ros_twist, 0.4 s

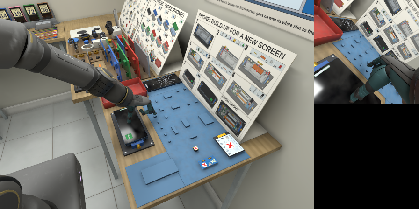R 412 232 39, -1 0 -100, 100 1 -1, 58, tips 13 -9 104, 13 87 105, 5 36 62. Base. Camera 302 -228 508, 26 70 -66, 92 -38 -5

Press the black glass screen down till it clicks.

twist: {linear: {x: 0.000, y: -0.003, z: -0.041}, angular: {x: 0.00, y: 0.00, z: 0.00}}
gripper: {position: 0.047}
thumb: {thumb_x: -0.001, thumb_y: 0.003, thumb_z: 0.000}
index: {index_x: 0.000, index_y: 0.000, index_z: 0.000}
middle: {middle_x: 0.000, middle_y: 0.000, middle_z: 0.000}
cmd_vel: {linear: {x: 0.000, y: 0.000}, angular: {z: 0.000}}
